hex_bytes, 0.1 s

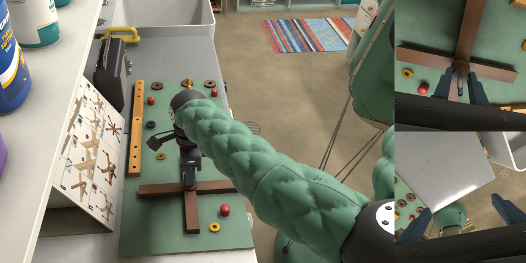R -5 499 1390, 0 100 0, 24 0 97, 110. L -14 698 634, 0 100 0, -8 0 100, 28. Camera 769, 0 66 75, 100 -1 0

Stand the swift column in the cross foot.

8008008008008008000008027FE806800800800FF6
